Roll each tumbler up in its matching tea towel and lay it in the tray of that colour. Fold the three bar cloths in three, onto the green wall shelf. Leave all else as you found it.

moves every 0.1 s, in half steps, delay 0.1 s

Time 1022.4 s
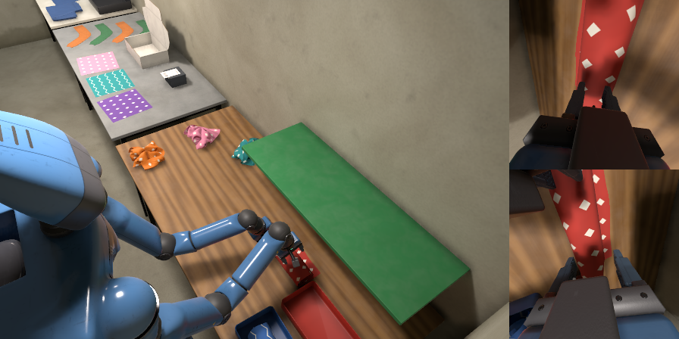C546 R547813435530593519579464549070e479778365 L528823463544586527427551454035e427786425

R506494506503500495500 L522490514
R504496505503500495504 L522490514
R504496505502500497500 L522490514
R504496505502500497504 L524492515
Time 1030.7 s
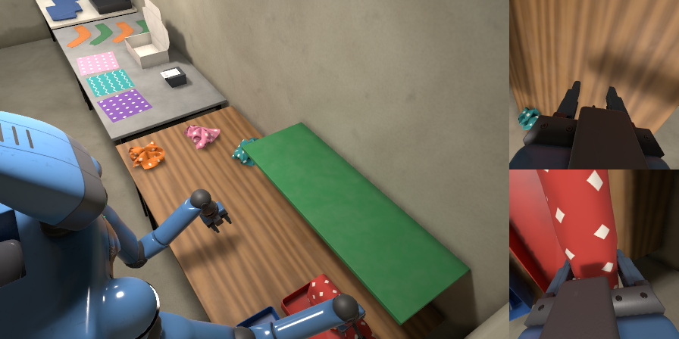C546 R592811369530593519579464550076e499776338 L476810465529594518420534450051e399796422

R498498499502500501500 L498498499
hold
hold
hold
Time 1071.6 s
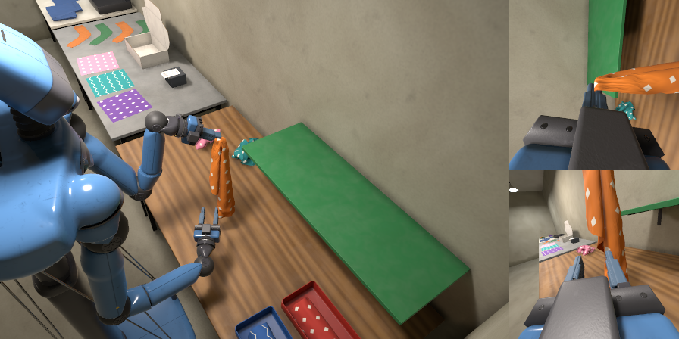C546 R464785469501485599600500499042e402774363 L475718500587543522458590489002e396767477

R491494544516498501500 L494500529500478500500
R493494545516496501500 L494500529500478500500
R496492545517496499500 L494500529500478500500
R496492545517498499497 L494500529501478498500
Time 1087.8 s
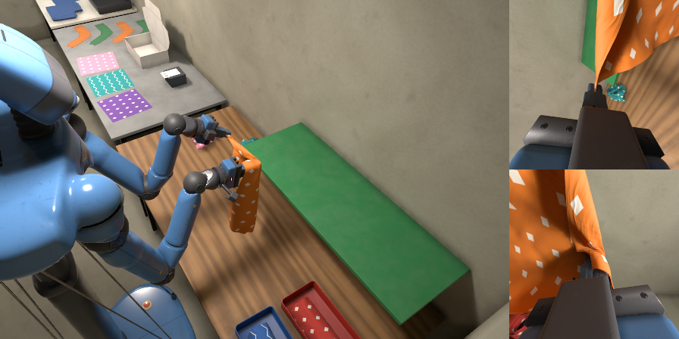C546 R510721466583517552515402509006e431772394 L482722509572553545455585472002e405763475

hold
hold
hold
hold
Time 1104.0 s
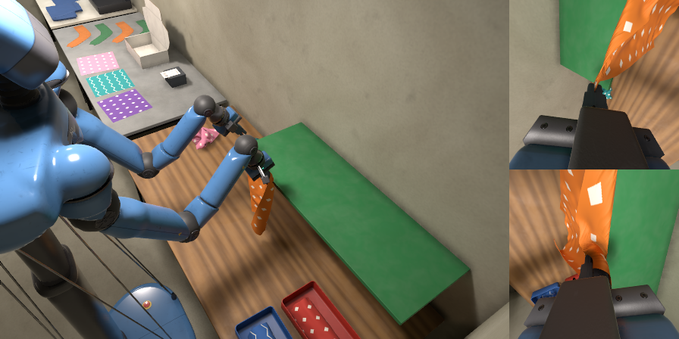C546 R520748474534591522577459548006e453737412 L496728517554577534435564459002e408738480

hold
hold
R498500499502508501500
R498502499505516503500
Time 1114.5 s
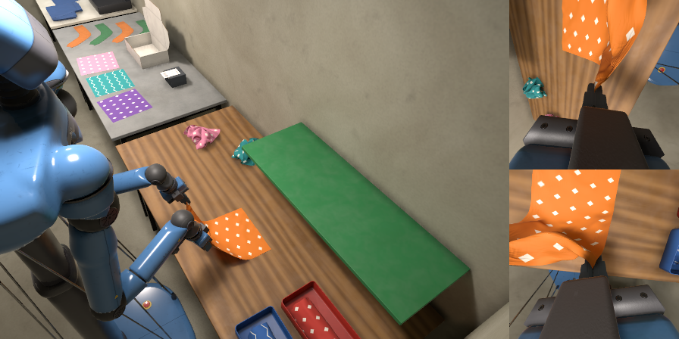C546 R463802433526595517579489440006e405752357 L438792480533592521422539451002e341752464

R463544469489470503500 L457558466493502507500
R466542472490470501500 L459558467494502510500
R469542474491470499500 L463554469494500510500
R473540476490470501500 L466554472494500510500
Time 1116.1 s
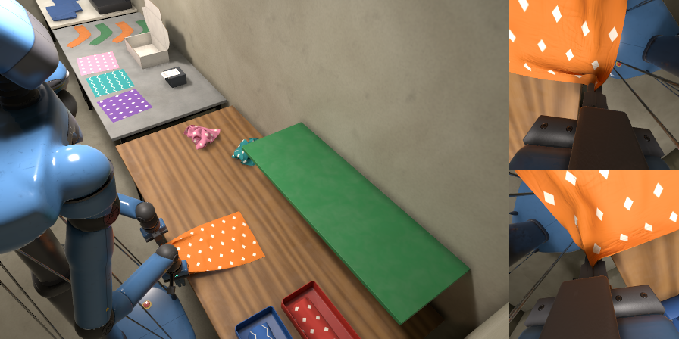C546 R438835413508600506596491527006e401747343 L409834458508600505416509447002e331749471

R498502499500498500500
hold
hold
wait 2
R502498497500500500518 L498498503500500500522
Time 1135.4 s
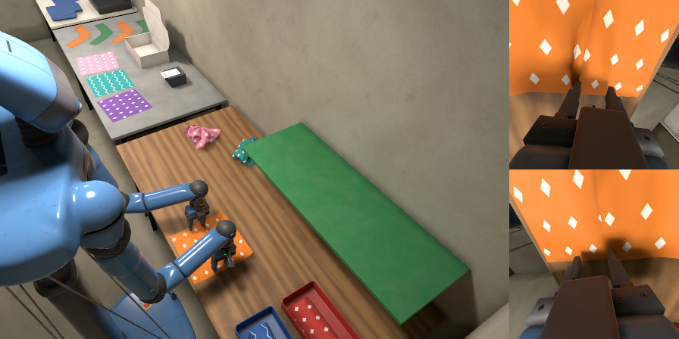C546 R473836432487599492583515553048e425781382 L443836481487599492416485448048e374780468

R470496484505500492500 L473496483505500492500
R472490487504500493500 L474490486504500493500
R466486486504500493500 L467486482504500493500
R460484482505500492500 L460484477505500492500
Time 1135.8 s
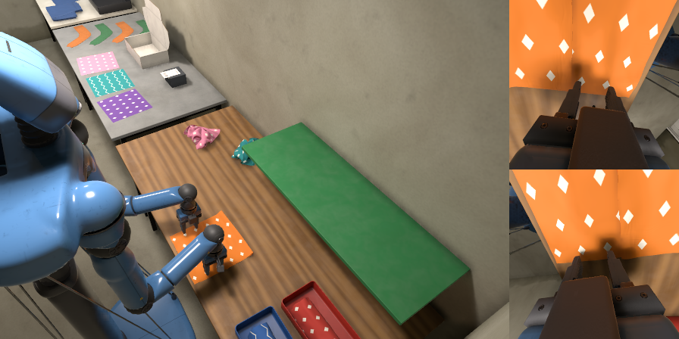C546 R467834429494600496584507554048e416781374 L436834477494600496416493447048e363781466

R454486476505500492500 L455486474505500492500
R453488473503500495500 L456490472504500493500
R464494478502500497500 L464494478502500497500
R479498484 L478496486501500498500
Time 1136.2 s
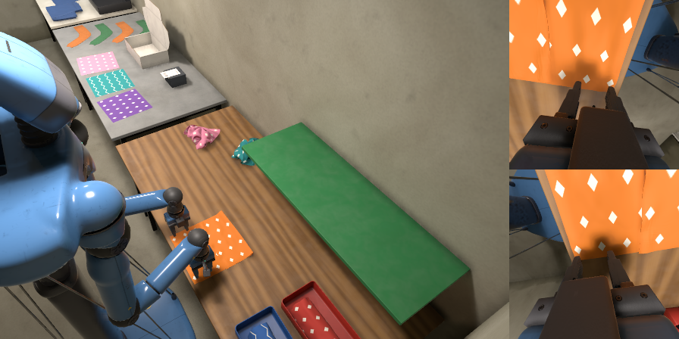C546 R457831423499600499584501554048e408781364 L427832472500600499415499447048e349781464

R491500492 L490500494
R498500499500500500500
hold
hold
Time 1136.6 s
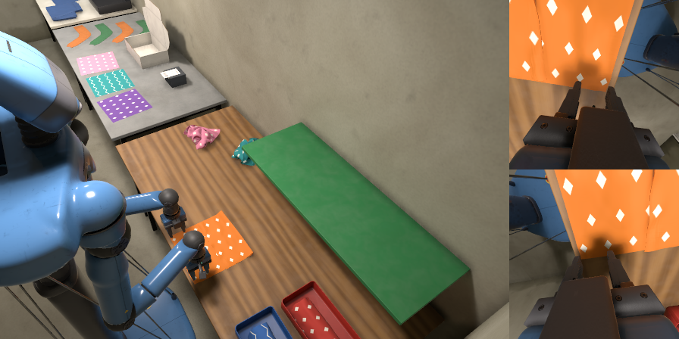C546 R455831422500600500584500554048e405780360 L425832470500600500415500447048e345780464

R497518501 L498518499
R497536501 L499536497
R499536502 L501536498
R499528502 L502526501
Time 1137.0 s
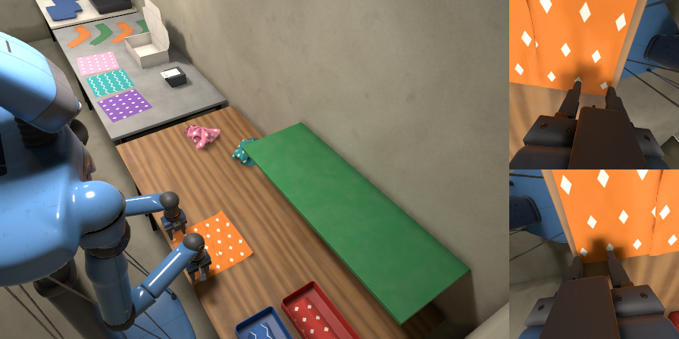C546 R455836422500600499584500554048e405780360 L425837470500600500415500447048e345780464

R499518502 L500518500
R500510500 L500512500
R500506500
R500504500500500500490 L500506500500500500490
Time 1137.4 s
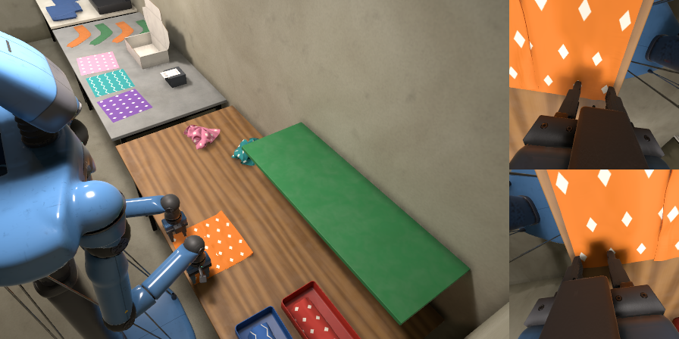C546 R455840423500600500584500554048e405780360 L425840470500600500415500447048e345780464

R503504502500500500490 L503506502500500500490
R507504504500500500490 L505506503500500500490
R508504505 L508506505
R510504506 L510506506
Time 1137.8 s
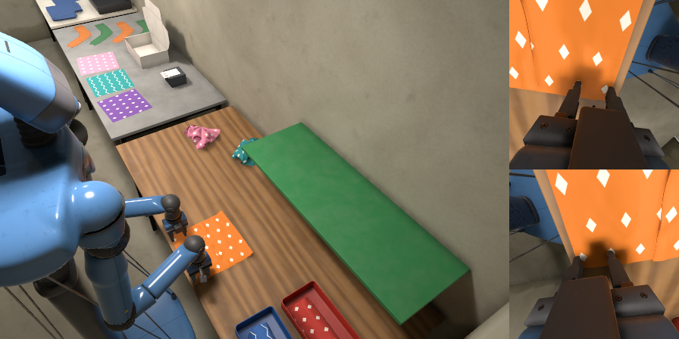C546 R455840423500600500584500554042e406780360 L426840470500600500415500447043e346780464

R510504504500500500490 L507506507500500500490
R511504505500500500490 L509506508500500500490
R508504505500500500490 L510506506500500500490
R510504506500500500490 L510506506
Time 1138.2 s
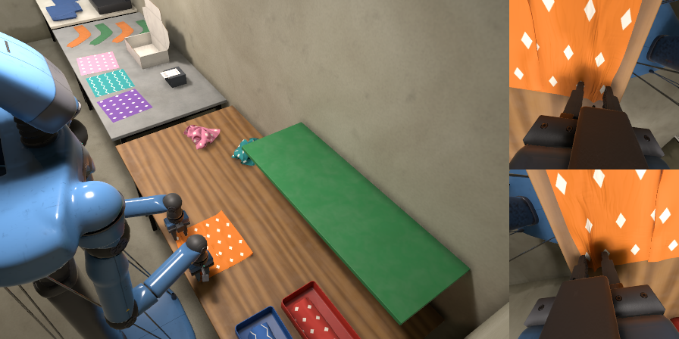C546 R457840424500600500584500554021e407780362 L427840472500600500415500447036e348781464

R510504506499500502491 L509506508500500500490
R510504506500500500491 L509506508500500500490
R507504504500500500495 L507506504500500500491
L503506502500500500491
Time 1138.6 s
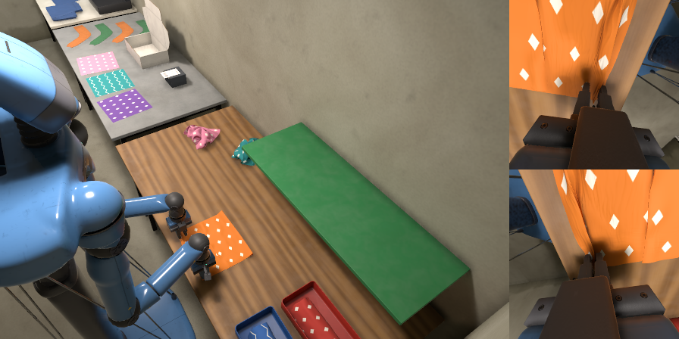C546 R459840425500600500584500554003e408781364 L429840473500600500415500447012e350781464

L502506501500500500495
hold
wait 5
R504494500501500498500 L503496502501500498500
R508484503502500497500 L505484503502500497500
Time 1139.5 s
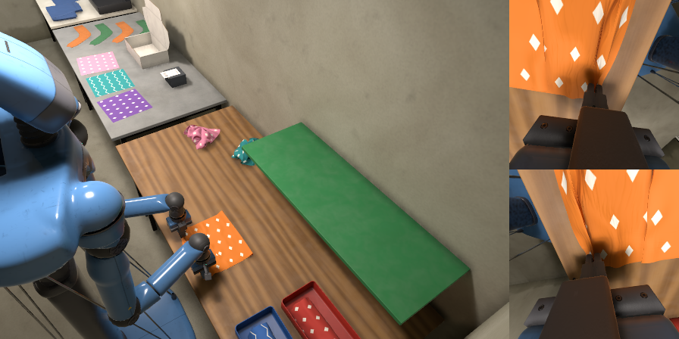C546 R459840425500600500584500554003e408781364 L429840473500600500415500447003e350781464

R508470505504500493500 L508470505504500493500
R510460506505500492500 L511460509505500492500
R515456510506500490500 L514456511506500490500
R522456514506500490500 L520456513506500490500
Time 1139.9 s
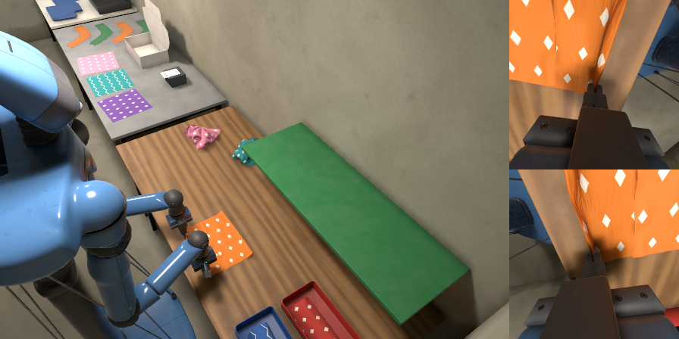C546 R461834426504600503584495554003e407781363 L431834474505600503415506447003e349781464

R529460518506500490500 L529460518506500490500
R536466522506500490500 L536464522506500490500
R538472526506500490500 L539472524506500490500
R541478528506500490500 L542478527506500490500
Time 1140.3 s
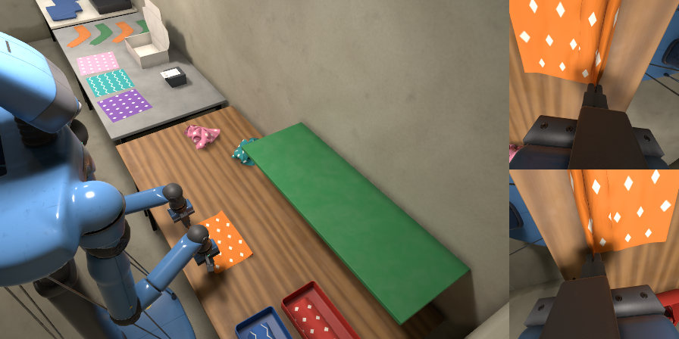C546 R467825430512599508583485553003e409781365 L437825478513599507416515448003e351781464

R544484528507500488500 L544486528507500488500
R544492528507500488500 L544492528506500490500
R544502528505500492500 L544500528505500492500
R544510528504500493500 L544508528505500492500
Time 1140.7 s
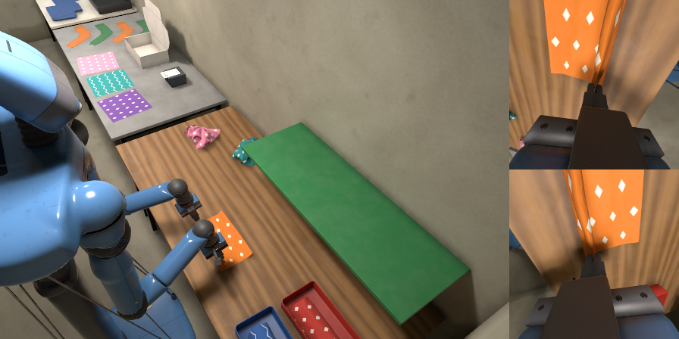C546 R476821436520597513582476552003e413781370 L447821484520597512418524448003e357781465

R542514527505500492500 L542516527505500492500
R539520524505500492500 L539522524504500493500
R532526520504500493500 L532524520504500493500
R525528516 L525528516503500495500
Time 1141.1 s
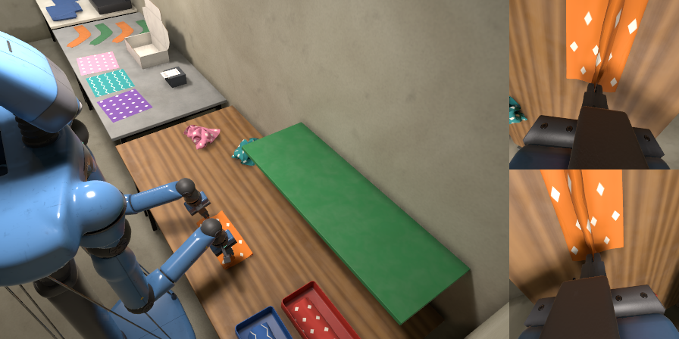C546 R486825442526595516580470551003e417781375 L456825490526595515419530449003e363781466

R519532512502500497500 L520532513502500497500
R515534510502500497500 L517534511502500497500
R512530507502500497500 L512532507
R510526506 L508526505501498498500
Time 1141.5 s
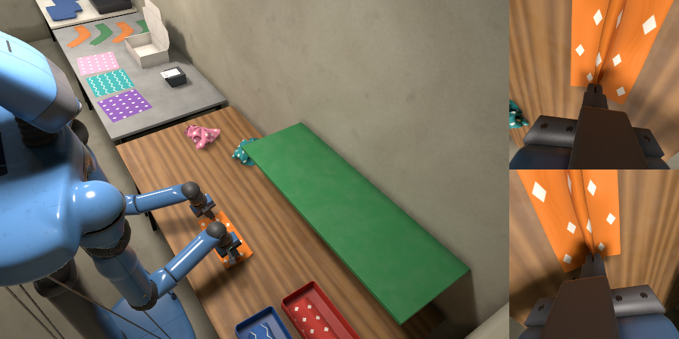C546 R490832445528594518580467551003e419781377 L461832493528594517420533450003e366781466

R505520503 L505518503
R503512502500500500513 L503512502501500498513
R505504503 L505504503
R508500505500500500529 L508498505500500500529
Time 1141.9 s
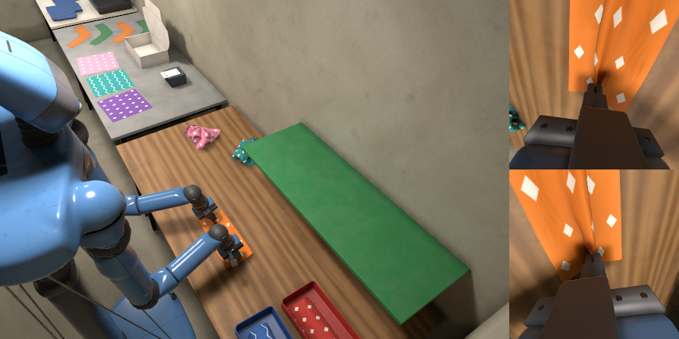C546 R492836446529594518579466551003e420781378 L462836494529594518421534450003e367781467

R511498509 L512496507
R512494510500500500540 L514496508500500500534
R515492510500500500540 L515494510
R512494507500500500540 L514492508
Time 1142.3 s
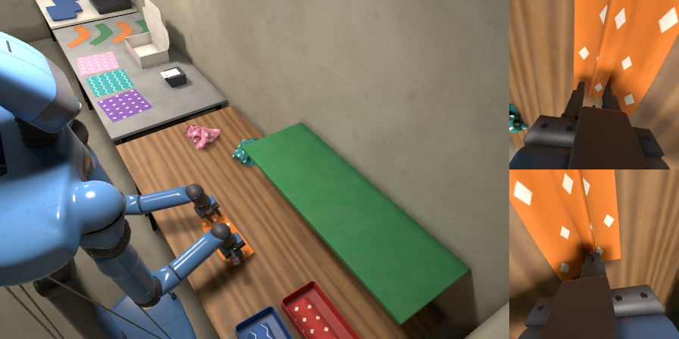C546 R494836448529594518579466551007e422781380 L465836495529594518421534450043e369781467

R503498502500500500527 L503496502
R495500497 L493502496
hold
R497500498
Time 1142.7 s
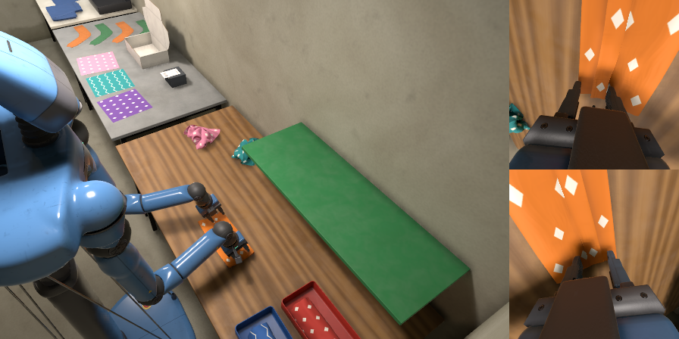C546 R496835448529594518579466551048e423781381 L466835496529594518421534450048e371781468

hold
L500500500
hold
hold
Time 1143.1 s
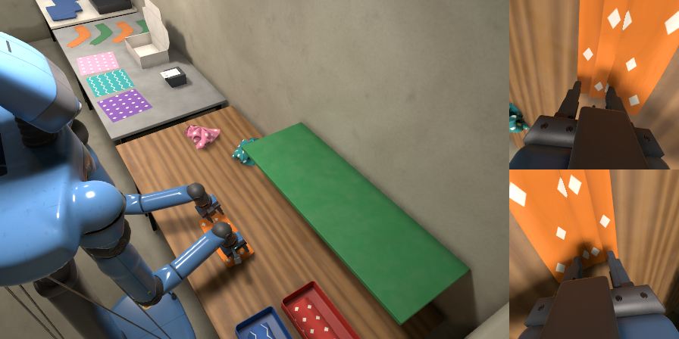C546 R495835448529594518579466551048e423781380 L466835496529594518421534450048e370781468

R507504504494500510500 L498504499494500510500
R514510508488500519500 L498510499487500520500
R514510508487500520500 L503512502486500522500
R507512504487500520500 L505512503488500519500
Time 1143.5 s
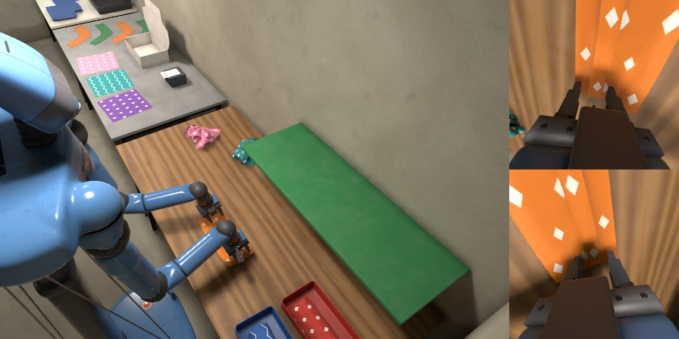C546 R496836449522596514581474552048e427780385 L465836496522596514419526448048e375780469

R508506505492500514500 L508506505492500514500
R512500507496500507500 L512502507496500507500
R515500510 L514500511
R519500512 L518500513
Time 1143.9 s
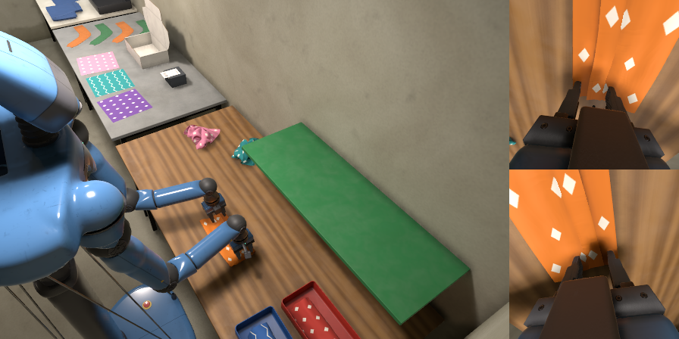C546 R499838451512599507584486553048e434778391 L467838497512599507416514447048e383778472

R519500512 L520500513
R520496513 L520496513
R519494512 L520494513
R520492513 L519494512
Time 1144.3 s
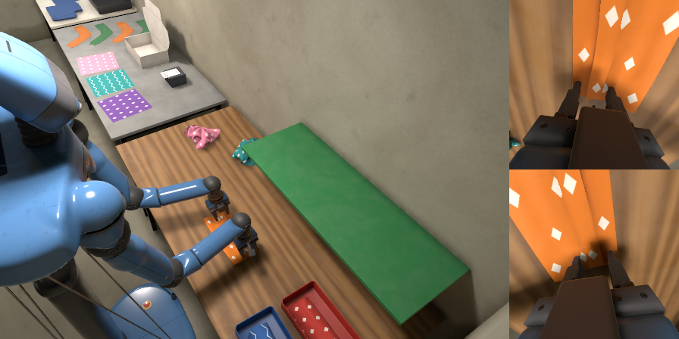C546 R503838453511599507584486553048e438776394 L471837500512599507416514447048e388776473

R520494513 L520494513
R522494514 L522494514
R524496515 L525494516
R526496519 L525496516
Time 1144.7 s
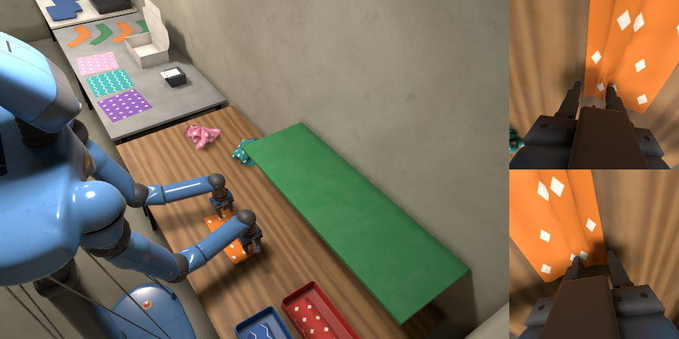C546 R507836456512599507584486553048e442774398 L476836502512599507416514447048e392774475

R526496519 L527496517
R527490517 L527492517
R520478513 L520478513
R512468507 L512466507
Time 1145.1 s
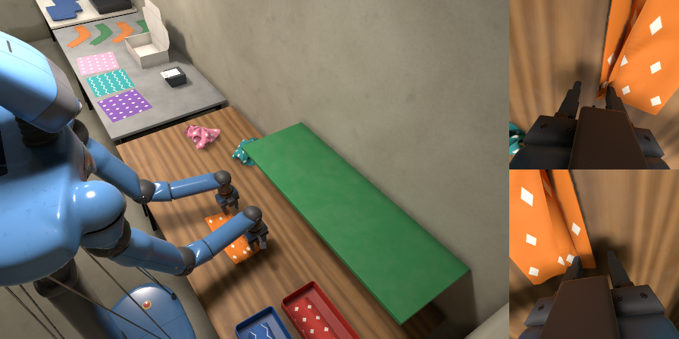C546 R514835460512599507584486553048e448771402 L482835506512599507416514447048e399771478

R505476503 L503476502
R500490500
L500498500
hold
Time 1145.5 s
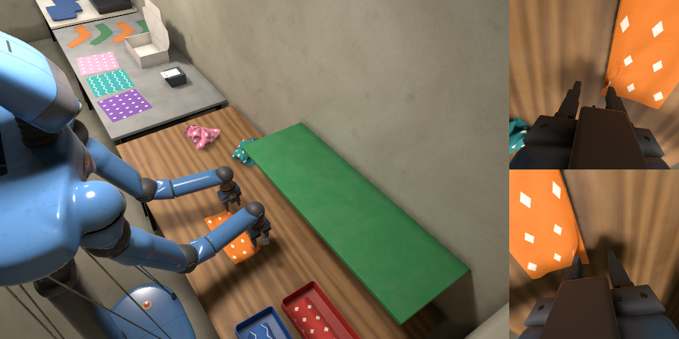C546 R515831461512599507584486553048e449770403 L483831507512599507416514447048e400770478

hold
hold
hold
R498490499499500502500 L498490499499500502500
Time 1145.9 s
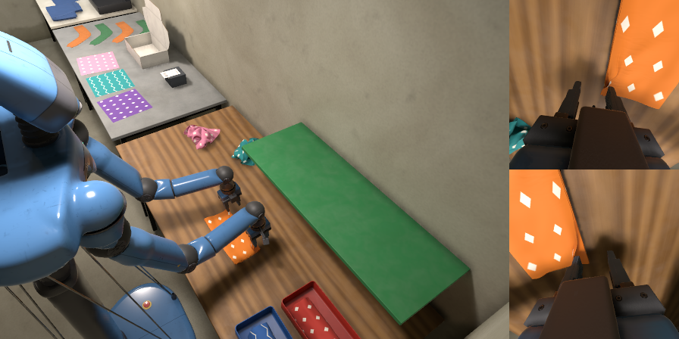C546 R515831461512599507584486553048e449770403 L484831507512599507416514447048e400770478

R495480497 L495480497498500503500
R488474493497500505500 L489474491497500505500
R476476485495498508500 L477476483495500508500
R460484473494496510500 L461486471494498510500
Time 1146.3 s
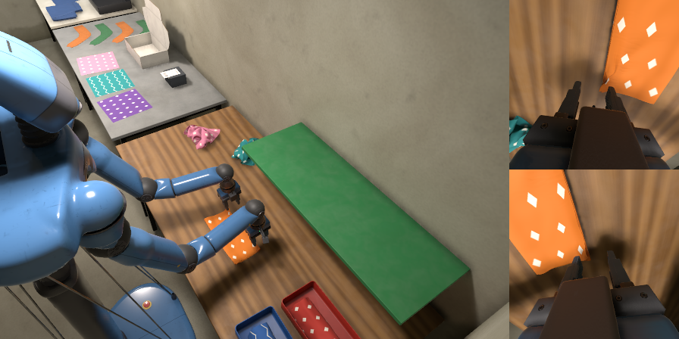C546 R514827460510599506584489553048e449770403 L483827506510599506416512447048e401770478

R445496463494496510500 L446496462494496510500
R439500462494498510500 L439502457494496510500
R439504462493498507500 L441504458495496508500
R446516466497498505500 L449514465497498505500
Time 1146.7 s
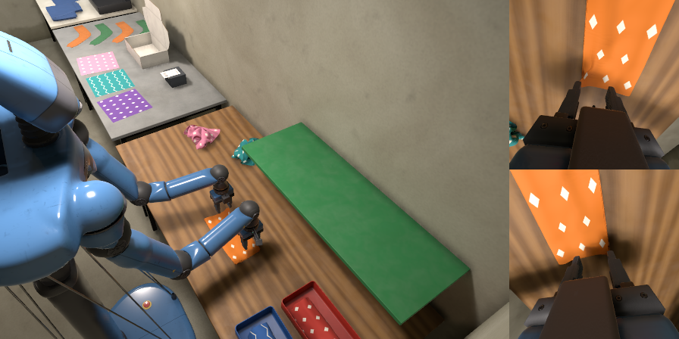C546 R503825453502600502583497556048e443774398 L472826499502600501417503445048e394774475

R457526471 L458526473
R471526479 L469528481
R481520488 L481520488
R492512495 L492510495
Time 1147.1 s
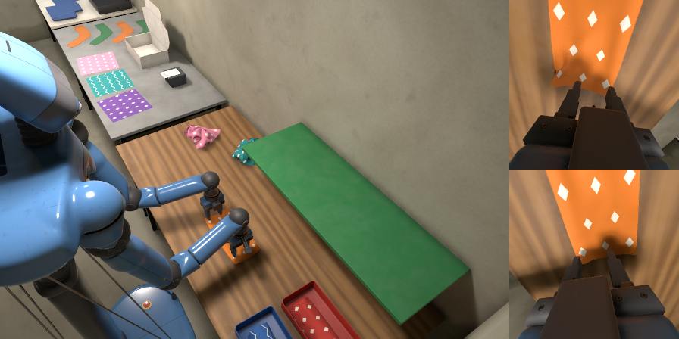C546 R493830447500600500583500556048e435777392 L462830493500600500417500444048e385777472

hold
hold
L500500500
R500502500 L500504500
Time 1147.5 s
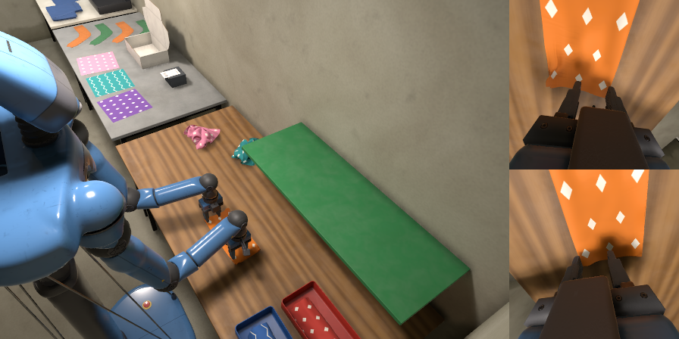C546 R492832446500600500583500556048e434778391 L461831492500600500417500444048e384778472

R500516500 L500518500
R500530500 L500530500
R500532500 L500530500
R500526500 L500526500
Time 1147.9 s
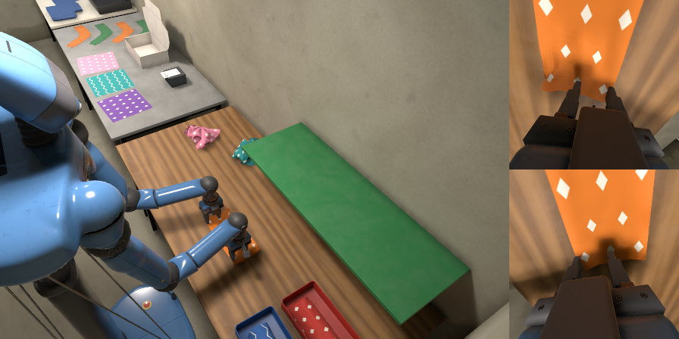C546 R492836446500600500583500556048e434778391 L461836492500600500417500444048e384778472

R500518500 L500518500
R500510500 L500510500
hold
R500504500500500500490 L500504500500500500490
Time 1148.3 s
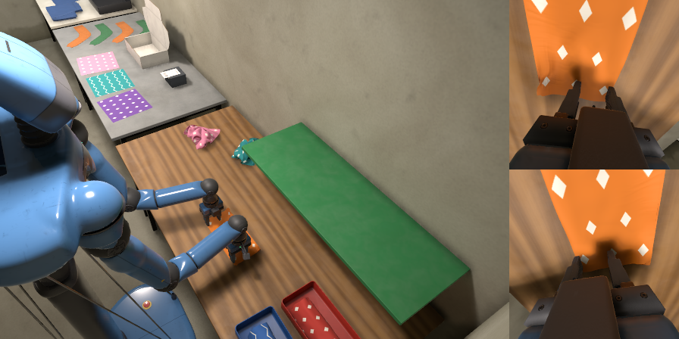C546 R492839446500600500583500556048e435778391 L461839492500600500417500444048e384778472

R503504502500500500490 L503506502500500500490
R505504503500500500490 L505506503500500500490
R507504504 L507504504500500500490
R508504505 L507506504500500500490
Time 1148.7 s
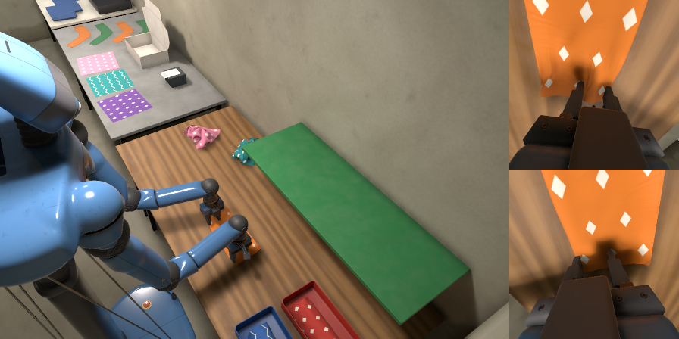C546 R493839446500600500583500556040e435777392 L462839492500600500417500444039e385777472

R508504505500500500490 L507506507
R508504505500500500490 L509504508500500500490
R510504506500500500490 L507506507500500500490
R508504505500500500490 L507506504
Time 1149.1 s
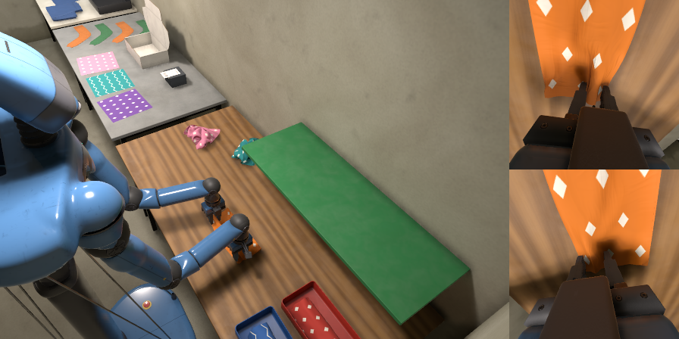C546 R494839448500600500583500556030e436777393 L464839493500600500417500444022e386777472

R505506503500500500490 L505504503
hold
hold
hold
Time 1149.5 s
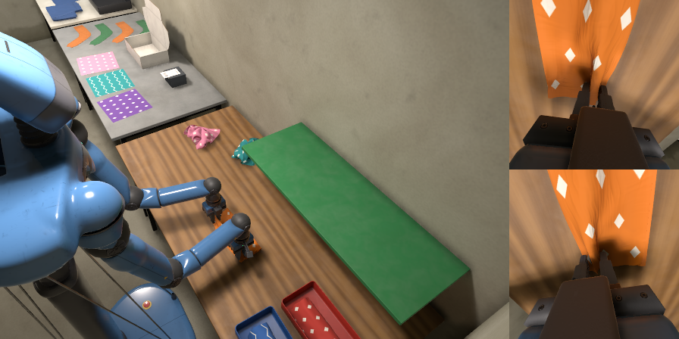C546 R495839448500600500583500556019e437777394 L464839494500600500417500444019e387777473

hold
hold
R505506503500500500497 L504506505500500500497
R508506505 L509506508
R508506505500500500497
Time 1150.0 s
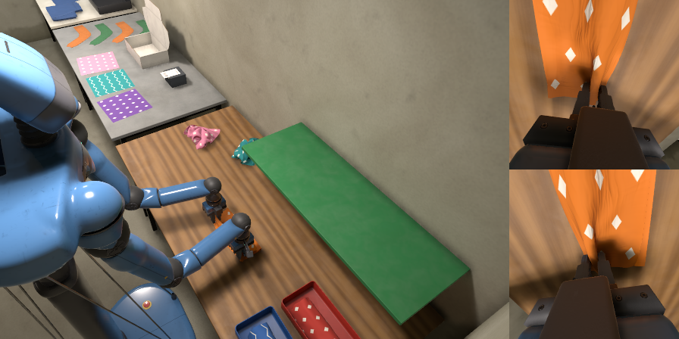C546 R495839448500600500583500556017e438776394 L465839494500600500417500444018e388776473

L505504503500500500497
R502506501500500500497
L502506501500500500497
R502506501500500500497
hold
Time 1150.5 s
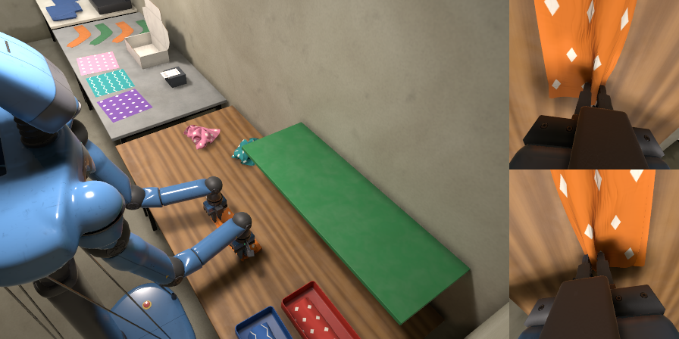C546 R496839449500600499583500556014e438776395 L465839494500600500417500444015e389776473

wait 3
R503498499e498492496 L502498501e498492499
R503484499e498478496 L502484501e498478499
R500468500500500500497e497466498 L500466500e498464499
R500452500e498460499 L500452500e498460499
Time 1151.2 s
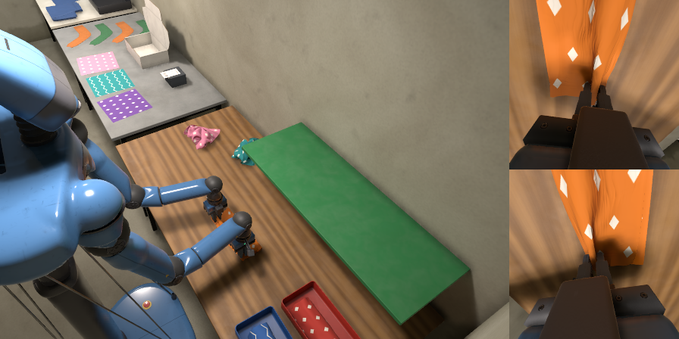C546 R496837449500600499583501556012e438774395 L466837495500600499417500444015e389774473

R498448499e498460499 L498448499e500460500
R498454499e498460499 L498454499e500460500
R498460499e498460499 L498458499e500460500
R500462500e498460499 L500462500e500460500
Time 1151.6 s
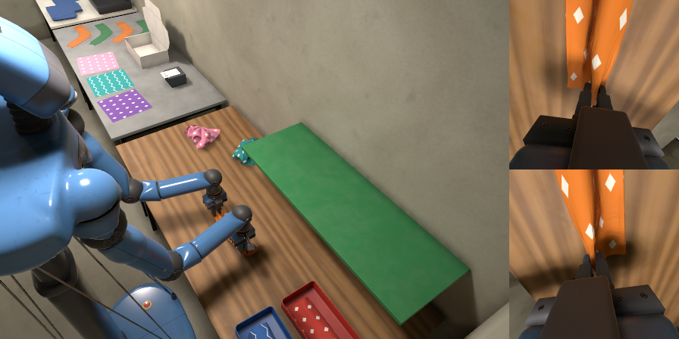C546 R496827449500600499583500556012e438765395 L466827494500600500417500444015e388765473

R502460501e498460499 L502462501e500460500
R500462500e500460500 L499462502e500460500
R500460500e498460499 L499458502e500460500
R500462500e498460499 L498462499e500460500
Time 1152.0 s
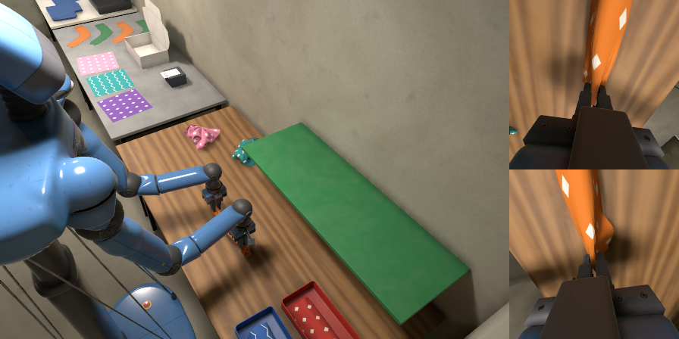C546 R496818449500600499583501556011e438756395 L466818495500600500417500444015e388756473

R500472500e500460500 L500472500e500460500
R500486500e498474499 L500486500e500472500
hold
hold
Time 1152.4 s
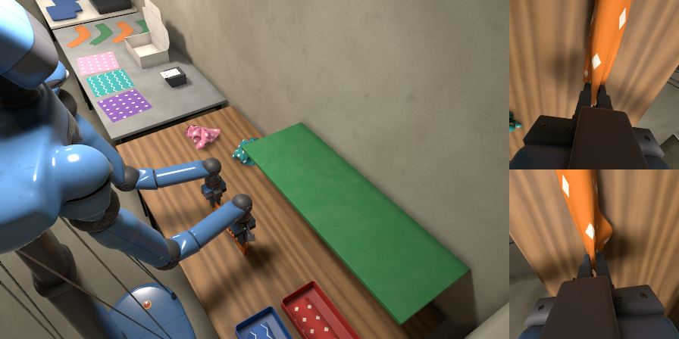C546 R496812449500600499583501556011e438748395 L465812495500600500417500444015e389748473

hold
hold
hold
hold
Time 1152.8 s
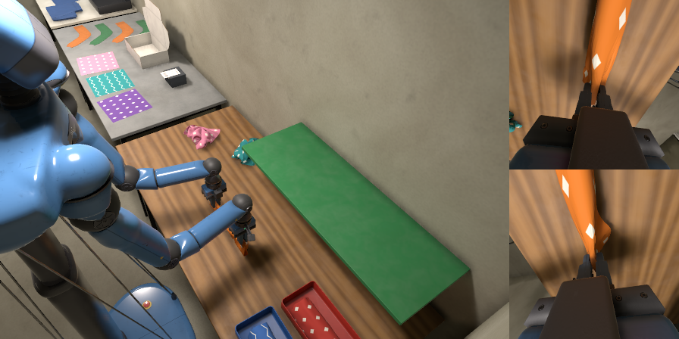C546 R496812449500600499583501556011e438748395 L466812495500600500417500444015e389749473

hold
hold
L500500500
hold
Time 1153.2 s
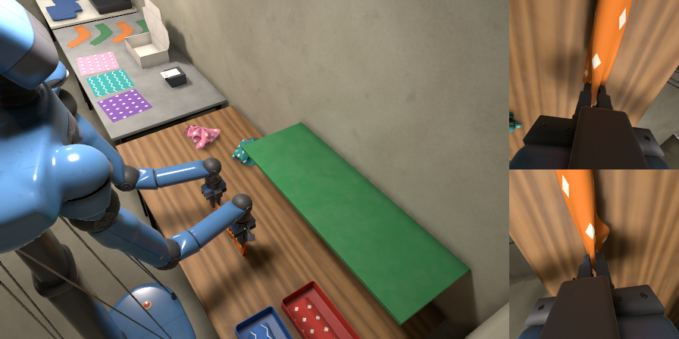C546 R496812449500600499583500556011e438748395 L466812495500600500417500444015e389749473

hold
hold
hold
hold
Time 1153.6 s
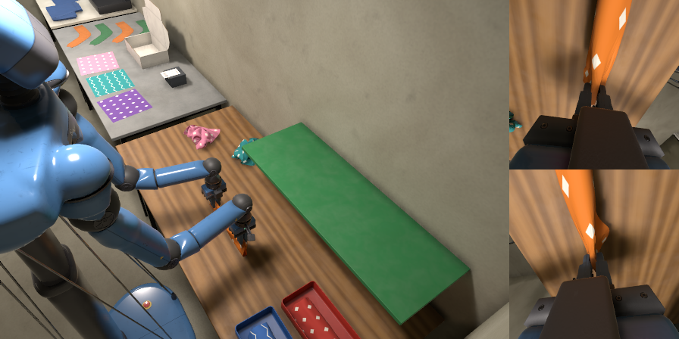C546 R496812449500600499583501556011e438748395 L466812495500600500417500444015e389749473

hold
hold
hold
hold
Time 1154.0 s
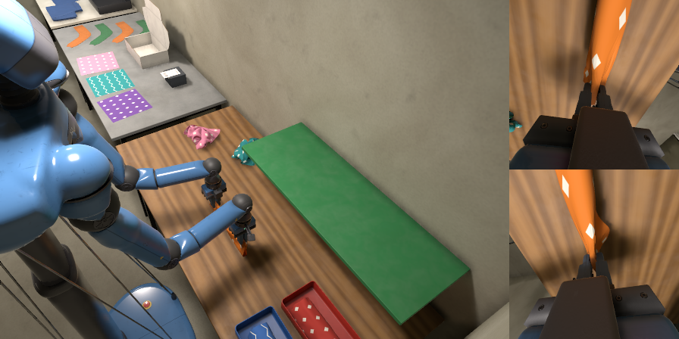C546 R496812449500600499583501556011e438748395 L466812495500600500417500444015e389749473

hold
hold
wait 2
B501501500
B506505500
